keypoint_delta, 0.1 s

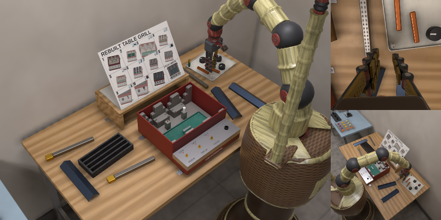R 249 1392 1753, 0 100 -1, 74 0 67, 27. Base. Camera 1503, 0 70 71, 100 0 0

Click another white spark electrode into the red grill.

R508516514501501504503500503 B500500500
